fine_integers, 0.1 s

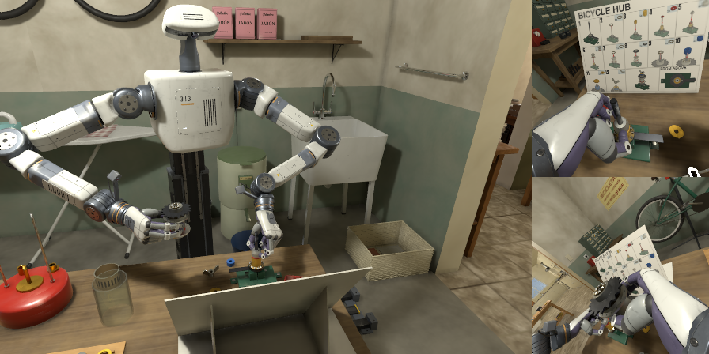R 451 -178 998, 16 96 -22, 99 -17 -4, 32, tips 14 20 124, 23 66 125, 5 67 125, -10 43 56, -22 42 51. L 501 36 851, 8 -45 -89, -98 -18 0, 13, tips 18 -26 107, 17 -65 108, 7 -45 63, -10 -43 56, -22 -42 51. Base. Camera 1230 -329 1470, -81 44 -40, 47 88 1
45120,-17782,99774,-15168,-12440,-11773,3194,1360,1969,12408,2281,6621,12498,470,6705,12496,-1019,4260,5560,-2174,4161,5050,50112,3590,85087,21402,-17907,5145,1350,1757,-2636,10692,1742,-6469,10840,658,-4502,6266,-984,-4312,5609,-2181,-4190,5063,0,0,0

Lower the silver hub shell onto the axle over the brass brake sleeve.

45067,-17795,99892,-15172,-12443,-11767,1706,1836,5463,11313,2218,5065,12003,495,4639,11511,-1033,4287,5525,-2096,4081,5105,50150,3595,84912,21406,-17903,5165,0,1687,-3162,10358,1944,-5403,10330,662,-4427,6326,-994,-4332,5606,-2143,-4190,5058,-3,-20,-5
